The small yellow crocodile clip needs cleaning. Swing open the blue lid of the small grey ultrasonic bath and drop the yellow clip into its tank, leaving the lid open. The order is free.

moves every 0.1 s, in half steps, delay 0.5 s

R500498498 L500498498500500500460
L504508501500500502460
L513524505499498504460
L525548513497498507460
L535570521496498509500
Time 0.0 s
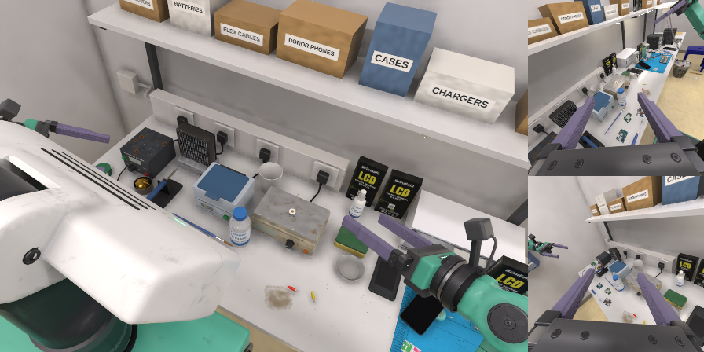C548 R547616334451532581584541535080e550652247 L425629378590540517516505401080e372641303

R500500498 L541582528497496513500
L543588529497494513500
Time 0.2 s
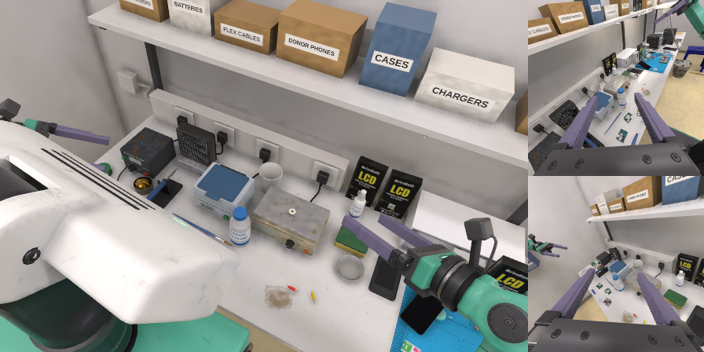C548 R547616334451532581584541535080e550651247 L425629378590540517516505401053e372641303

L543588528497494513500
L542586526495494515500
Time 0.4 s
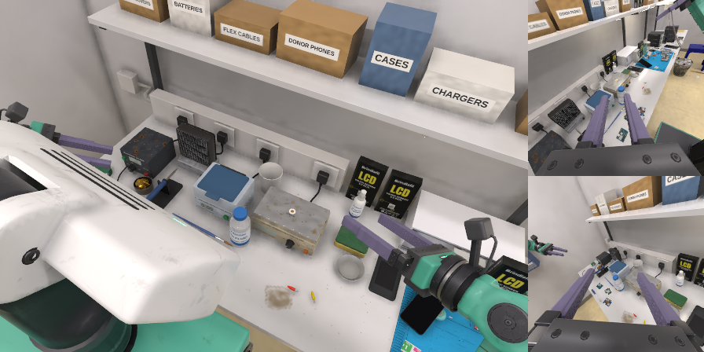C548 R547616334451532581584541535080e550651247 L427633379589542517517505402013e372641302

L543586528495494515500
L543588528497494513500
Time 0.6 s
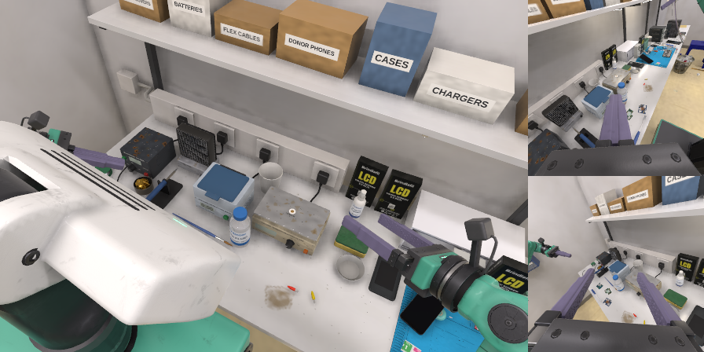C548 R547616334451532581584541535080e550651247 L431641382587546517517503402000e372641303

L545586527497494513500e495484544
L545586527497494515500
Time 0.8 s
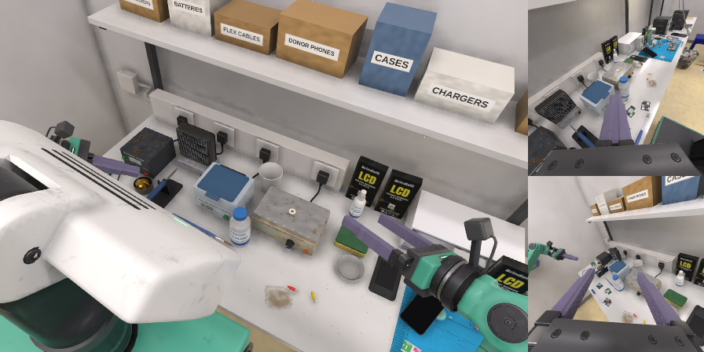C548 R547616334451532581584541535080e550651247 L436651385585550517519502402000e372640304

L545584527497494515500
L547582527497494513500
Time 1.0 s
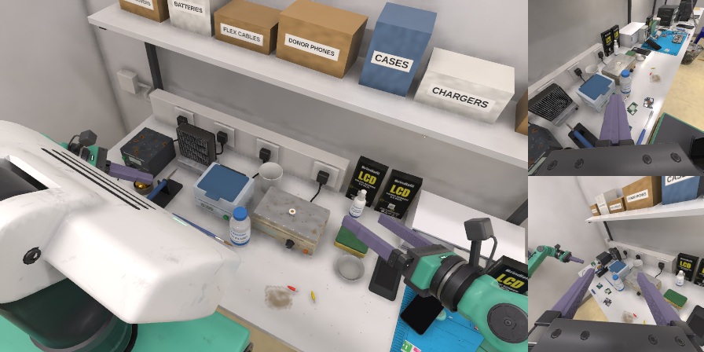C548 R547616334451532581584541535080e550651247 L441661388582555517520501402000e371639306

L540570522498494511500
L528548514500496508500
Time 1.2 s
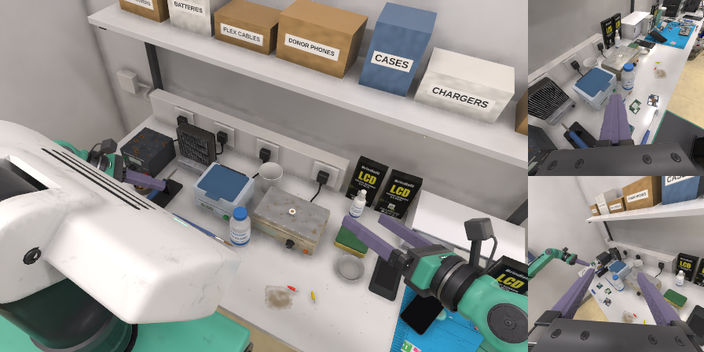C548 R547616334451532581584541535080e550651247 L446671391579559517521500402000e371638311

L518526506499496506500
hold
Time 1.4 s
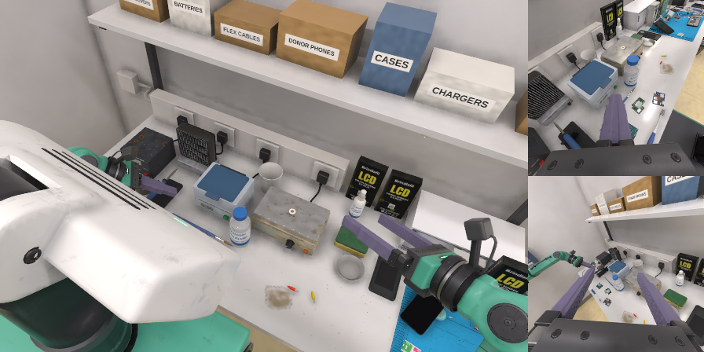C548 R547616334451532581584541535080e550651247 L452680394575564517522500403000e370636317

L500500500
L498498500502500500500
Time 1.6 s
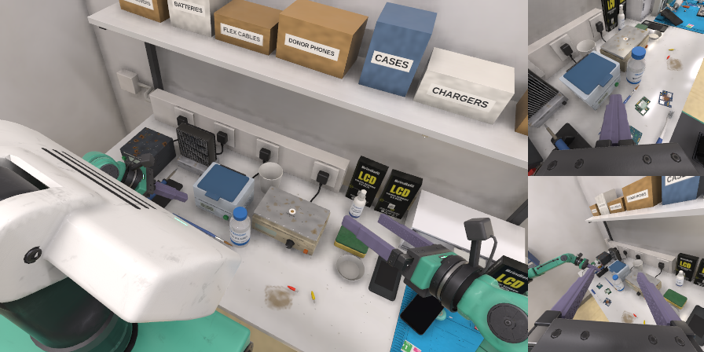C548 R547616334451532581584541535080e550652247 L457689397572567517524499403000e373636324

hold
hold
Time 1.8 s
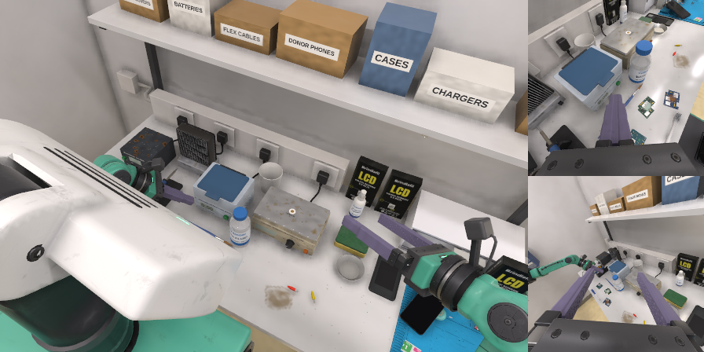C548 R547616334451532581584541535080e550652247 L460694398570569518525500403000e375638327

L504504499
L513512501
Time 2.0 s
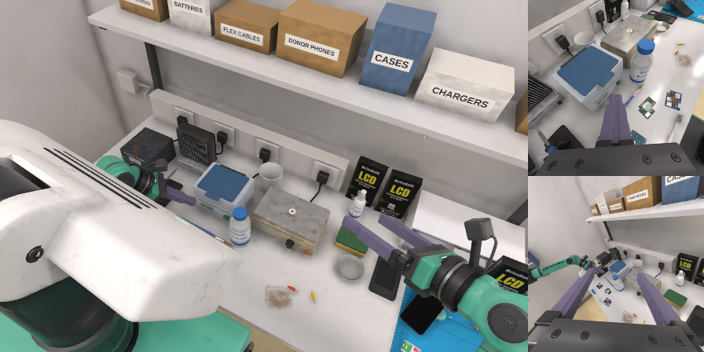C548 R547616334451532581584541535080e550652247 L460695399569570518526500403000e376639327

L524522509
L536534513
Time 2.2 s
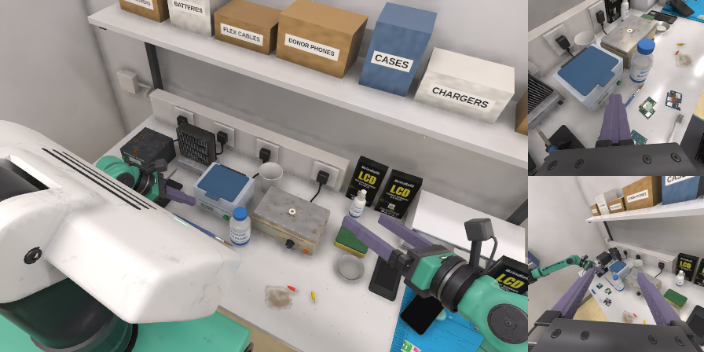C548 R547616334451532581584541535080e550652247 L460695399569570519526500403000e376639327

L538534516
L534524517500500498500
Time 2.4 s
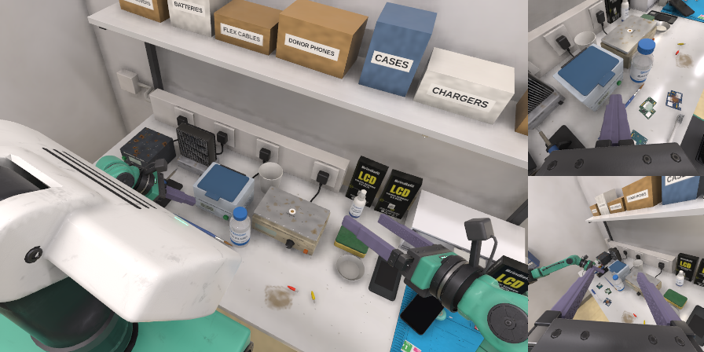C548 R547616334451532581584541535080e550652247 L460695399569570519526500403000e376639327

L523506511
L510486506
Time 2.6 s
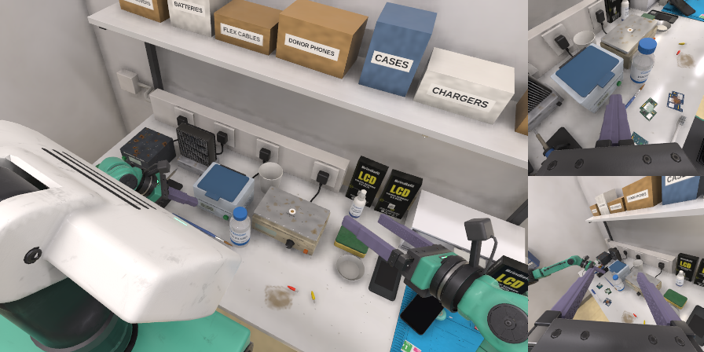C548 R547616334451532581584541535080e550652247 L463698400569570518526500403000e379642329

L503468503
L501452504502500498500
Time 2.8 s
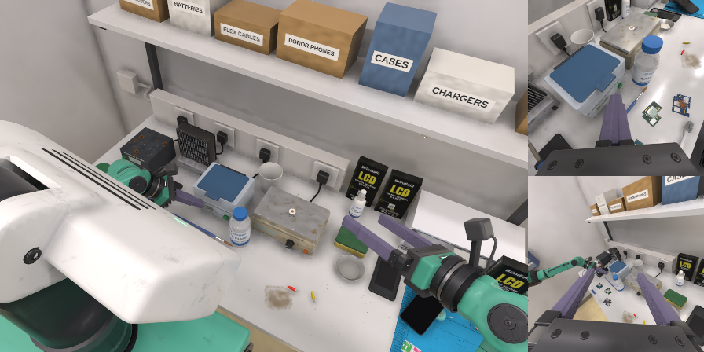C548 R547616334451532581584541535080e550652247 L466701401569570518525500403000e382644330

L504438509
L508428517502500498500
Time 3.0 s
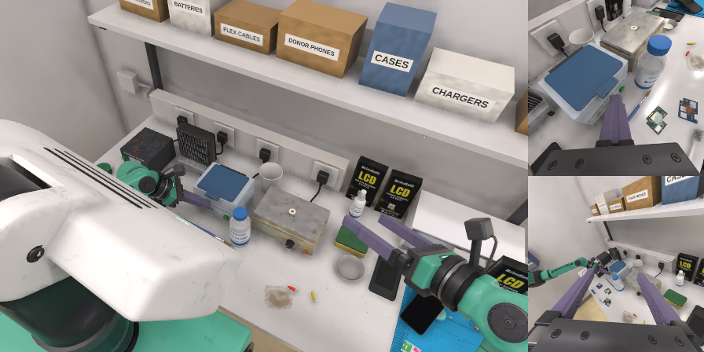C548 R547616334451532581584541535080e550652247 L470703403570569518525499403000e386647331

L514426526502500498500
L518428535501500496500
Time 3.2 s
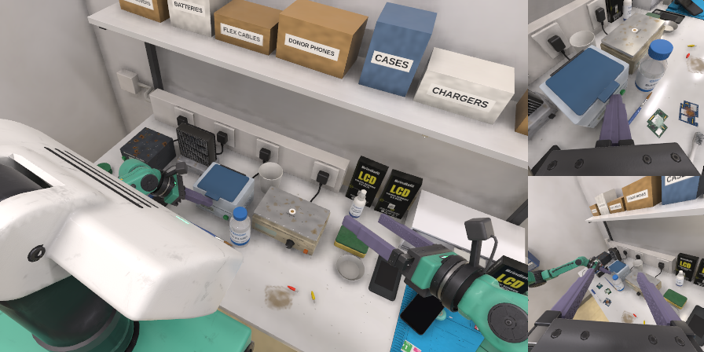C548 R547616334451532581584541535080e550652247 L471701404570569518525499403000e387647332

L522434544
L526442552501500496500
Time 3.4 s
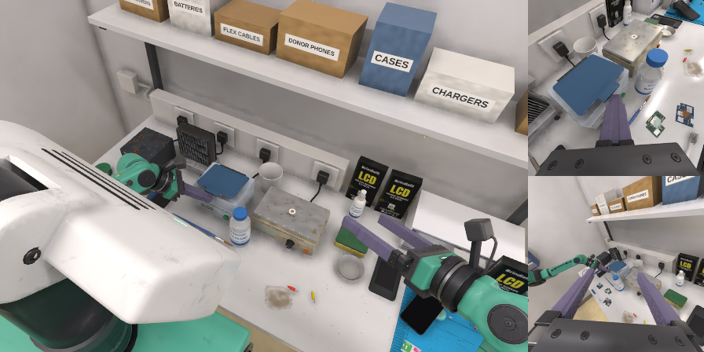C548 R547616334451532581584541535080e550652247 L471695404570569518525500403000e386646333

L529452559
L532462563502498498500
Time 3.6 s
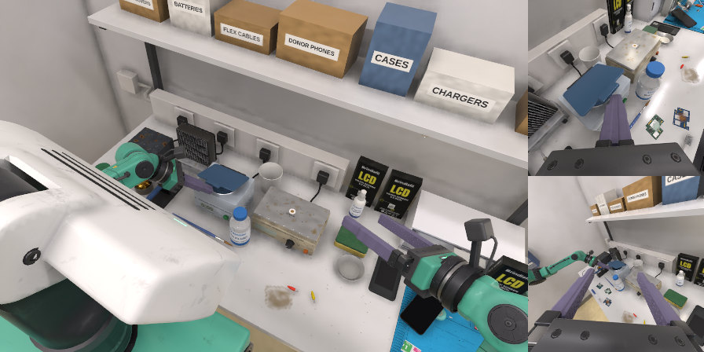C548 R547616334451532581584541535080e550652247 L472688406571568518525500403000e386644334

L532474565502498498500
L532486563502500498500
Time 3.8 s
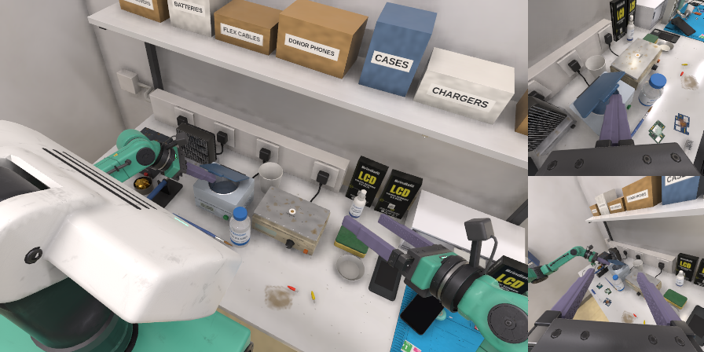C548 R547616334451532581584541535080e550652247 L475679412572567518525500403000e389643340

L525492550502500498500
L515498532502498498500
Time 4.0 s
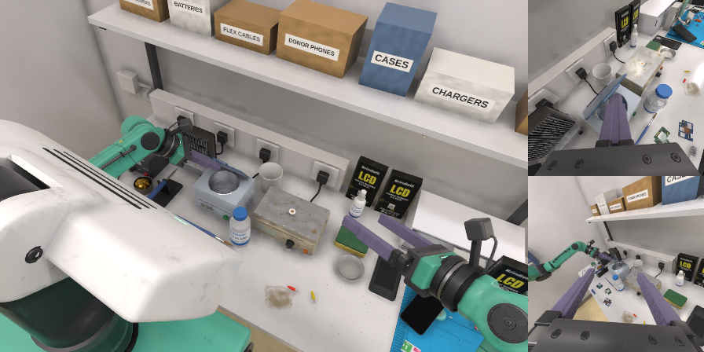C548 R547616334451532581584541535080e550652247 L478674417573566518525500403000e392643343

L505500515
hold
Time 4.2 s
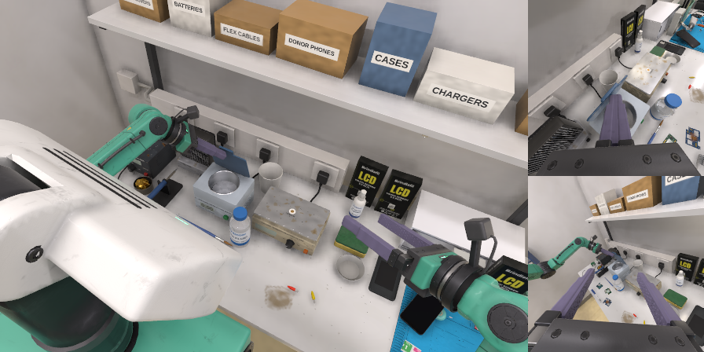C548 R547616334451532581584541535080e550652247 L481671424573566519525499403000e398642348

hold
hold
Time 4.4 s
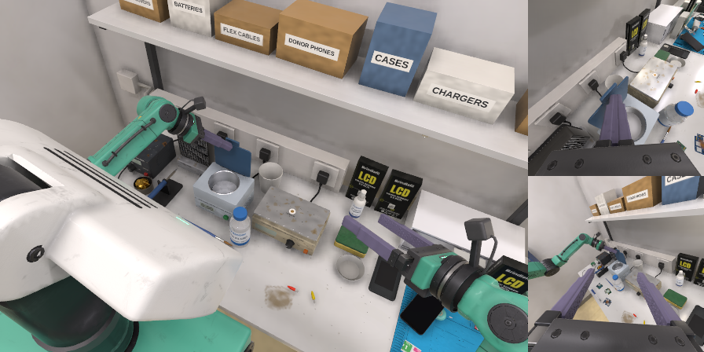C548 R547616334451532581584541535080e550652247 L485670431574565518525499403000e406640353

hold
hold
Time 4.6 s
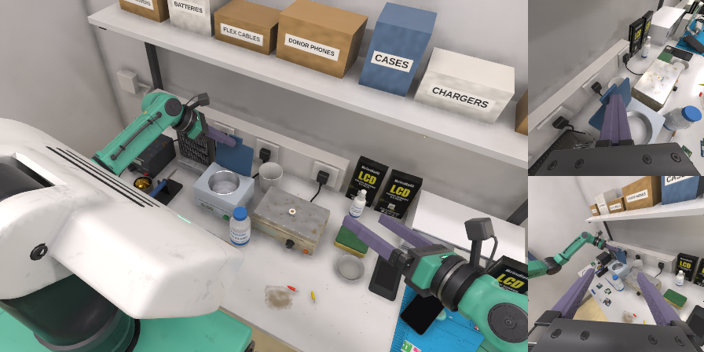C548 R547616334451532581584541535080e550652247 L486670434574565518525499403000e410638355

hold
L497496497
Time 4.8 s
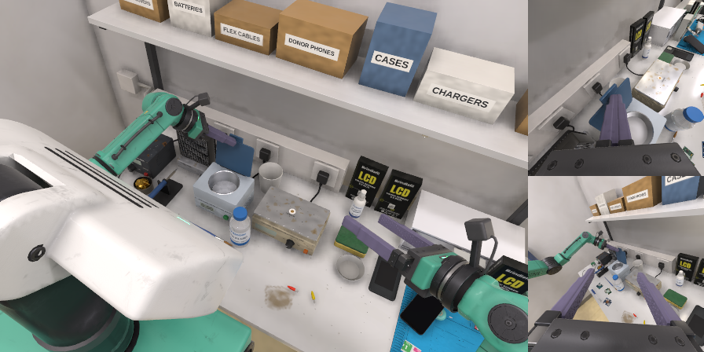C548 R547616334451532581584541535080e550652247 L486670434574564519525499403000e411638355

hold
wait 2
L495500479502506502500
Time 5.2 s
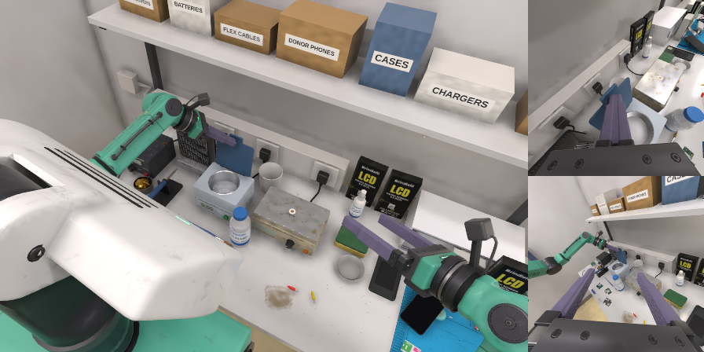C548 R547616334451532581584541535080e550652247 L486670434574564519526499403000e411638355

L493500457503510503500
L495504429501516504500
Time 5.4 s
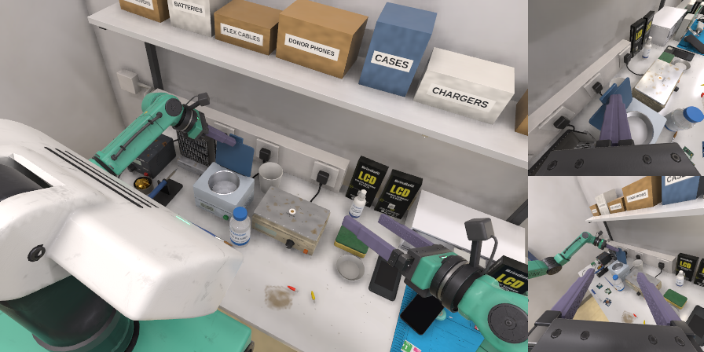C548 R547616334451532581584541535080e550652247 L486670434574564519526499403000e410638355

L500508408501524504540
L513516399501526506500e467510479
L528522402500526508500e480508484
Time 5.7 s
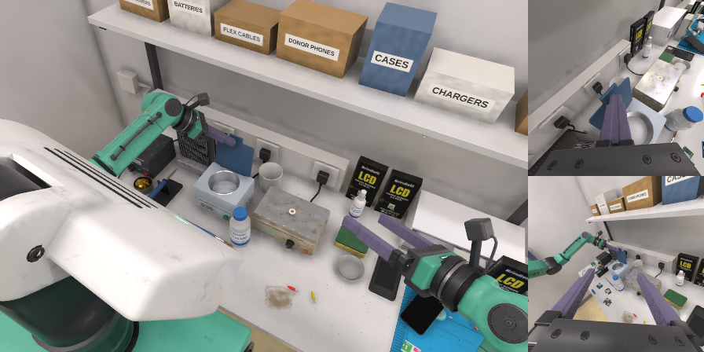C548 R547616334451532581584541535080e550652247 L486670434574564519525500403000e409639354

L541526407500528508500
L550530411501528506500
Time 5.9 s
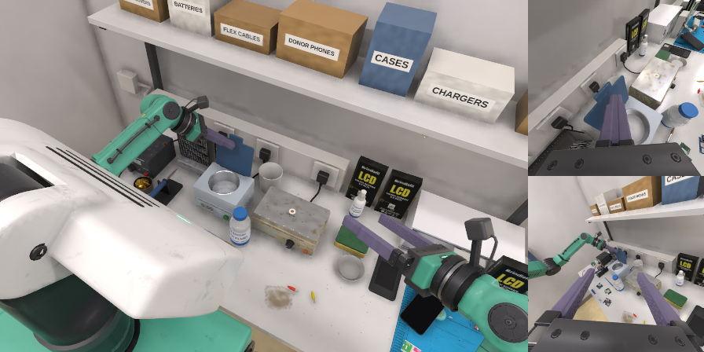C548 R547616334451532581584541535080e550652247 L486670430574565517522501402000e407640353

L555532414501528506500
L558532418499526506500
